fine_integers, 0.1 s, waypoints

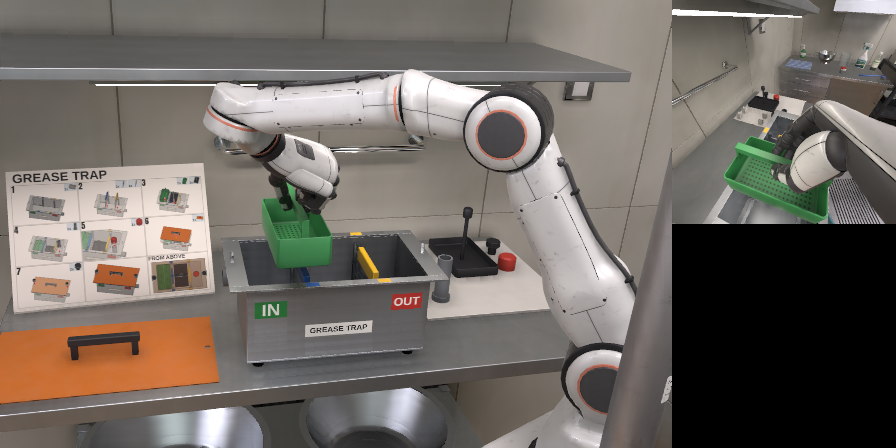R 668 118 300, 48 -19 -86, -35 -94 1, 9, tips 22 47 177, 34 77 178, 8 76 178, -15 61 79, -31 60 72. Base. Camera -352 786 761, 74 -55 -38, -58 -81 5
66837,11812,30044,28850,-5138,7955,854,2153,4687,17678,3382,7693,17791,849,7649,17806,-1455,6055,7918,-3127,5954,7191,0,0,0

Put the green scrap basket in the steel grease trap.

68341,15651,29044,28803,-5483,7853,0,2261,6686,17077,3219,6896,17490,778,6648,17310,-1423,6036,7945,-3066,5947,7187,19,-35,-3
